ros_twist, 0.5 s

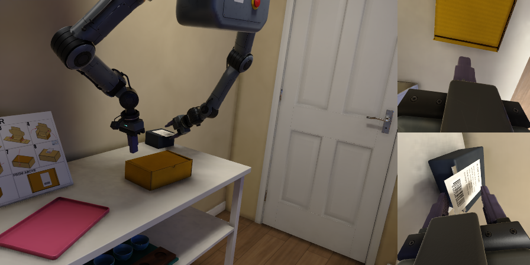R 519 -346 94, 82 -2 -58, 58 -2 82, 60. L 269 119 155, 0 -18 -98, -100 0 0, 0. Base. Camera -756 1009 610, 60 -75 -26, -76 -64 9

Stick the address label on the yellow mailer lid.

right_twist: {linear: {x: 0.001, y: 0.000, z: 0.000}, angular: {x: 0.00, y: 0.00, z: 0.00}}
right_gripper: {position: 0.001}
left_twist: {linear: {x: 0.000, y: 0.000, z: 0.000}, angular: {x: 0.00, y: 0.00, z: 0.00}}
left_gripper: {position: 0.000}
cmd_vel: {linear: {x: 0.000, y: 0.000}, angular: {z: 0.000}}
